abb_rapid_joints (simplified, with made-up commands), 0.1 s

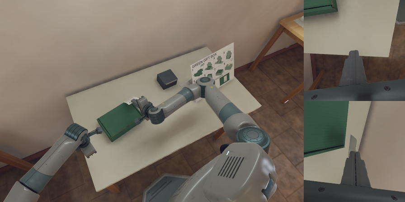R joints 63 31 -85 124 10 -95 -3, 653 -102 192, 82 -3 -58, 58 -2 82, 0. L joints 87 49 -97 115 85 -83 -24, 543 250 180, 0 0 -100, -100 0 0, 0. Torso joints 768. Base. Camera 161 203 1149, 38 -35 -85, -63 -78 4
T_ROB_R: MoveAbsJ [62.6,31.0,-85.1,123.8,10.1,-95.0,-2.6], v10, fine, tool0;
T_ROB_R: g_MoveTo 0.0;
T_ROB_L: MoveAbsJ [87.4,49.1,-96.6,115.1,84.6,-83.0,-23.8], v10, fine, tool0;
T_ROB_L: g_MoveTo 0.0;
Set_torso [767.7];
Set_base [0.0,0.0,0.0];

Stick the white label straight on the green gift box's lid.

T_ROB_R: MoveAbsJ [62.8,21.7,-86.0,120.0,9.2,-98.8,-1.9], v400, fine, tool0;
T_ROB_R: g_MoveTo 0.2;
Set_base [-0.1,0.0,0.0];
